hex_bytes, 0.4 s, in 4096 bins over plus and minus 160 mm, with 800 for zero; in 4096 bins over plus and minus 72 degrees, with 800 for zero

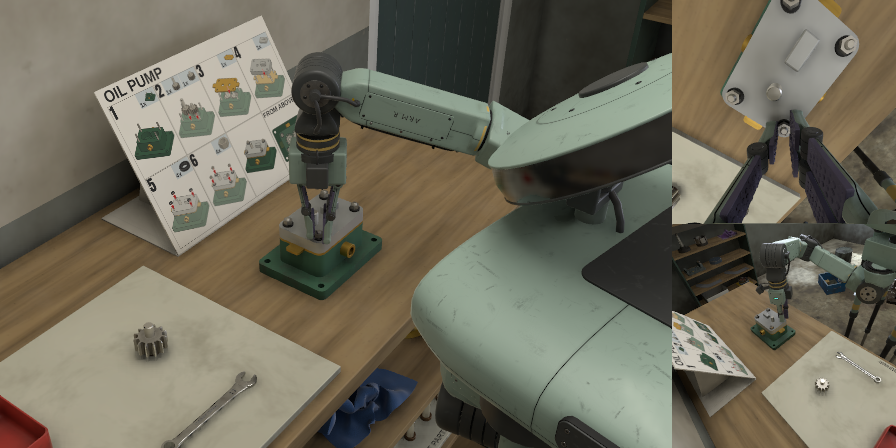R -20 740 1050, 0 100 0, 100 0 -2, 12. Base. Camera 848, 1 57 82, 100 -1 0

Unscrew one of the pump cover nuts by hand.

7FD8057FE8028032CEFF1800800800
